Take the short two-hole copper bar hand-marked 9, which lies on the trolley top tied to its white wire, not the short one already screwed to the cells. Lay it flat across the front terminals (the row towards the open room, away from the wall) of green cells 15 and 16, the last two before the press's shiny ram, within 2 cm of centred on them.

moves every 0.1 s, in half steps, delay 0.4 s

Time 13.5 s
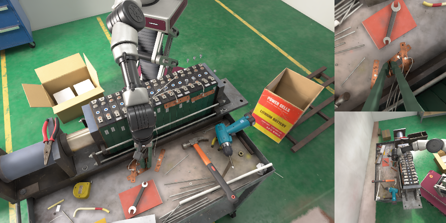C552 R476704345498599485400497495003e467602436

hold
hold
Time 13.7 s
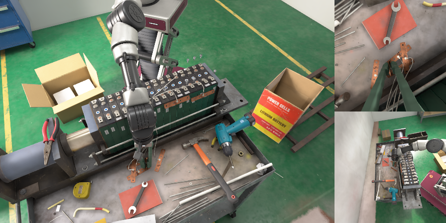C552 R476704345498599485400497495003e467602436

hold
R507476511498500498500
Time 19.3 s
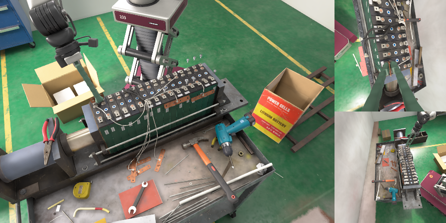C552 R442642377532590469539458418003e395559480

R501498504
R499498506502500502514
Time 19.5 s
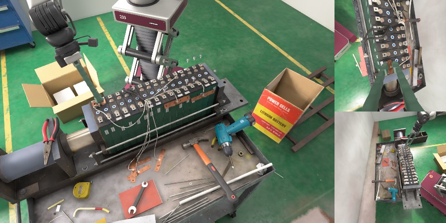C552 R442641377532590469539458418011e395559480

R499498506
R501492504500500500508
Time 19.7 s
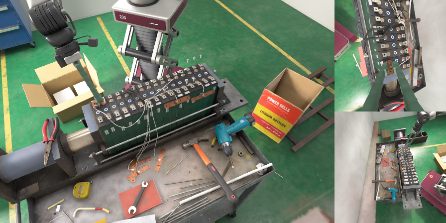C552 R442641377532590469539458418012e395559480

R502488502
R501480504498500500504
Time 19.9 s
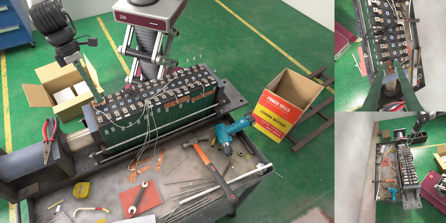C552 R442641377532590470540458418029e395558480

R499468506
R497454513500500500507
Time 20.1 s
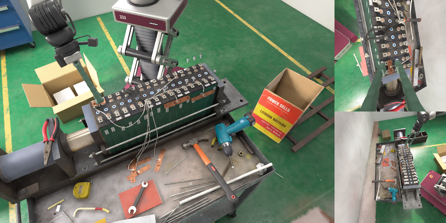C552 R442641377532590470540459418033e396558480

R494442520e507488496
R491436525500500500507
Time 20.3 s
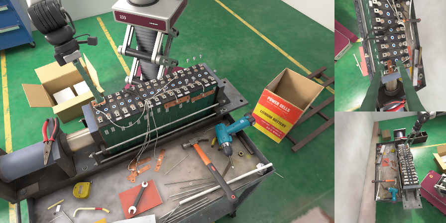C552 R442640377532590470540458418040e395558480

R489438531
R490448529500500498503
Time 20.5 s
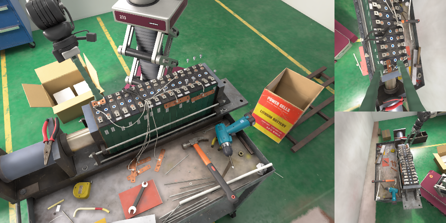C552 R441636378531590469540458418045e395556481

R491460523
R495476513
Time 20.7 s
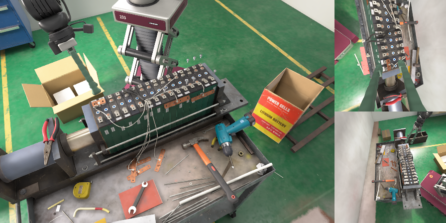C552 R440630380531590470540458418052e396552484

R499488506
hold
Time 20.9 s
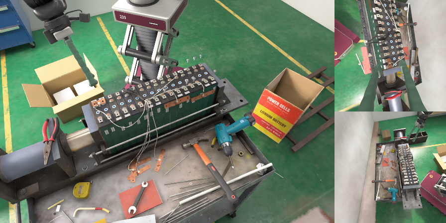C552 R439623383531590469540458418058e395548487

hold
hold
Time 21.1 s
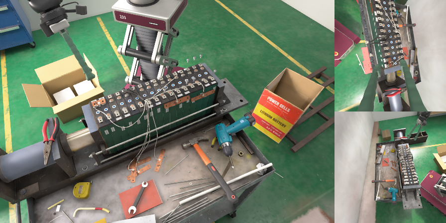C552 R438620385532590469539458418058e394546490

R503504497506500507494
R504512491513502513485
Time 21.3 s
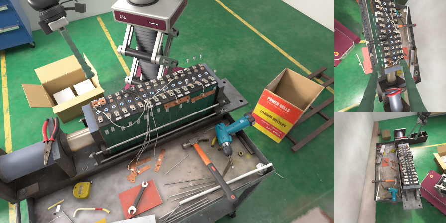C552 R438619385532590469539458418058e394546491

R509520484520502518500
R509524484523502520490
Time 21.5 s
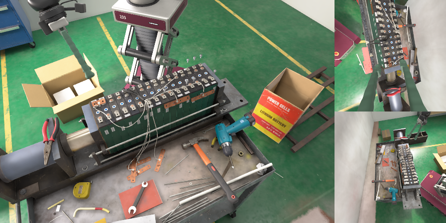C552 R438619385532590470539458418058e394546491

R508526482526504523500
R508524482526504525491
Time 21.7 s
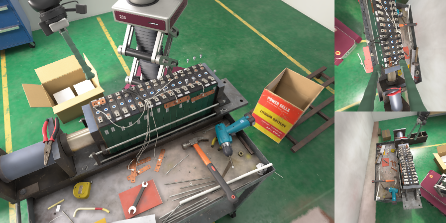C552 R438620384529592472541462417050e395545489

R510524479526502525500
R510526479524502523493
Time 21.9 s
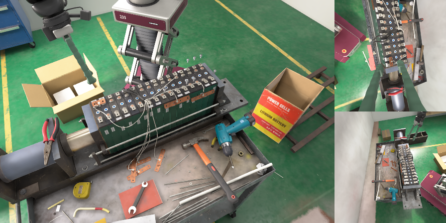C552 R439623382523595480542472414038e400544483

R510534481521504520500
R509542486518502516500
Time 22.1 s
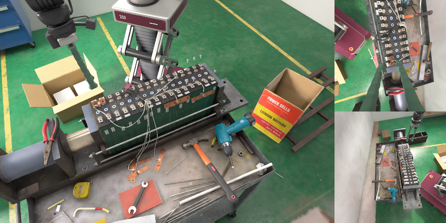C552 R440626380515598489543484411028e407544475

R507540492511500512500
R503534497
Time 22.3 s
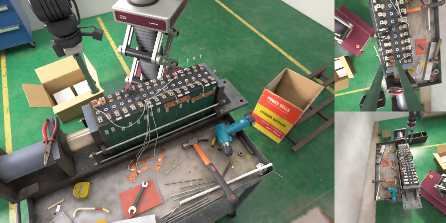C552 R441630376504600501543500410017e419547461

R502518502
R501504504
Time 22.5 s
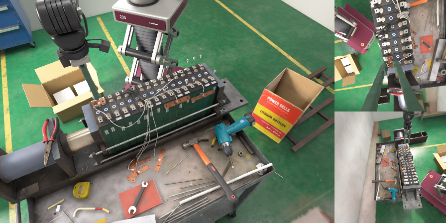C552 R442634374498600509542509410017e426552455

hold
hold
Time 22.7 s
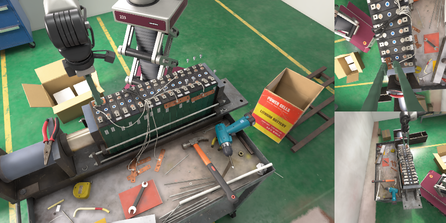C552 R442638373496599511542512410017e427554453

R501504504
R501510504
